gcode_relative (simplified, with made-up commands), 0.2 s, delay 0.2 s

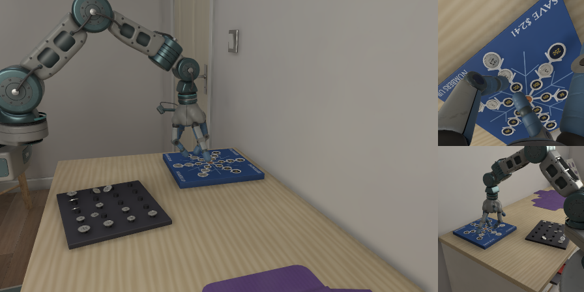R 650 -97 67, 8 1 -100, 99 8 8, 15, tips 0 -18 158, 124 0 138, 0 16 157, -124 0 138. Base. Camera 321 -1077 403, 38 88 -29, 92 -39 3

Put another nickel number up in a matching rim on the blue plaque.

G91 G1 X-24.9 Y-38.2 Z0.5 A-0.1 B0.5 C0.0 S14.2
M100 (thumb) 0.0 0.7 -1.0
